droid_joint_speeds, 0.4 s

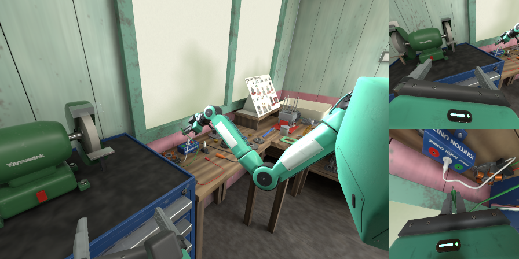R joints 35 -10 18 95 -4 -78 -47, 768 -296 132, 76 2 -65, -32 88 -34, 11. L joints 12 7 38 134 69 -84 129, 512 348 282, 86 -51 -7, -50 -79 -34, 110. Torso joints 603. Base. Camera 320 482 539, 41 -82 -40, -89 -45 1

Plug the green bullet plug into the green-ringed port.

[-0.10, -0.01, -0.01, -0.06, -0.04, 0.24, 0.74, 1.00, 0.00, 0.00, 0.00, 0.00, 0.00, 0.00, 0.00, 0.00, 0.000, 0.000, 0.000, 0.000]
